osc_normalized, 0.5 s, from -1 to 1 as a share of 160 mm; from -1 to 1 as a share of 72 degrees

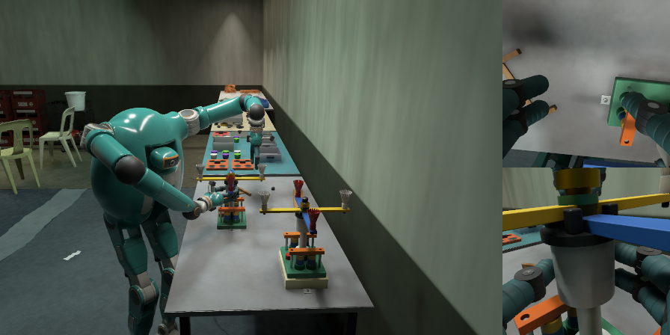R 394 135 944, -3 100 6, 100 3 -3, 42, tips 0 -32 145, 12 28 147, -12 27 146. L 381 326 1014, -2 2 -100, 68 -73 -3, 61, tips 0 39 145, 12 -38 146, -12 -39 147. Base. Camera 1394 -1024 1506, -58 76 -29, 79 61 1

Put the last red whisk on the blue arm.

[0.000, 0.000, 0.000, 0.000, 0.000, 0.000, 0.57, 0.000, 0.000, 0.000, 0.000, 0.000, 0.000, 0.000, 0.000, 0.000, 0.204, 0.680, -0.240, -0.004, -0.002, 0.045, 0.03, 0.000, 0.000, 0.000, 0.000, 0.000, 0.000, 0.000, 0.000, 0.000, 0.000, 0.000, 0.000]
